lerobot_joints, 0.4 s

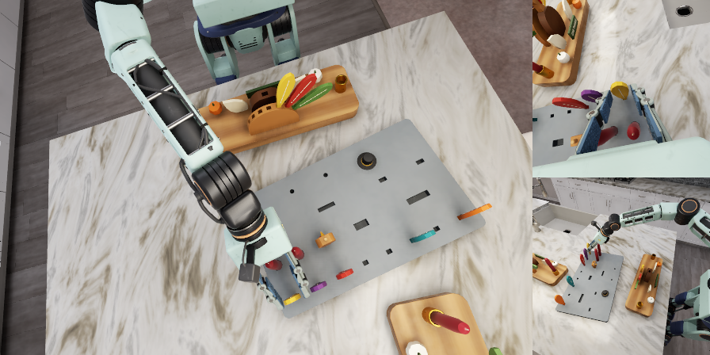R joints 32 72 63 66 -75 35 19, 836 9 96, 62 16 -76, 26 -97 0, 43. Torso joints 438. Camera 811 76 700, -33 -11 -94, 16 97 -17
{"j1.pos": 31.9, "j2.pos": 72.4, "j3.pos": 62.7, "j4.pos": 66.1, "j5.pos": -74.6, "j6.pos": 34.9, "j7.pos": 18.9, "grip.pos": 31, "t1.pos": 438.1}

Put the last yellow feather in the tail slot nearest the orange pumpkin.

{"j1.pos": 31.9, "j2.pos": 72.4, "j3.pos": 62.7, "j4.pos": 66.1, "j5.pos": -74.5, "j6.pos": 34.9, "j7.pos": 18.9, "grip.pos": 22, "t1.pos": 438.0}
